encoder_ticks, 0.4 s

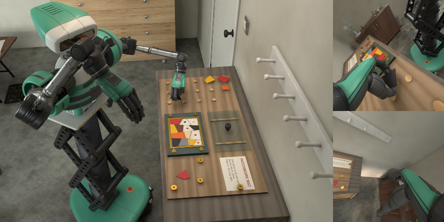R joints 124 44 -71 66 -99 104 -160, 507 -305 640, 0 0 -100, 100 0 0, 96, tips 15 -12 123, 21 106 124, 4 106 125, -13 107 122, -28 104 102. L joints -28 57 26 98 97 -84 -86, 294 434 86, -2 1 -100, -24 97 1, 50, tips 15 -14 125, 24 -78 126, 6 -79 125, -10 -40 63, -21 -40 57. Torso joints 389. Base. Camera 1012 -924 1319, -38 65 -66, 88 47 -4
3464,2547,1240,2796,917,3233,230,96,15,-12,123,21,106,124,4,106,125,-13,107,122,-28,104,102,1727,2695,2345,3164,3151,1087,1075,50,15,-14,125,24,-78,126,6,-79,125,-10,-40,63,-21,-40,57,389,0,0,2048

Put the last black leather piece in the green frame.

3463,2547,1240,2796,917,3232,230,96,15,-12,123,21,106,124,4,106,125,-13,107,122,-28,104,102,1991,2700,2062,3182,3077,1200,1288,46,16,-17,125,24,-78,125,6,-77,125,-10,-40,64,-21,-40,57,389,0,0,2048
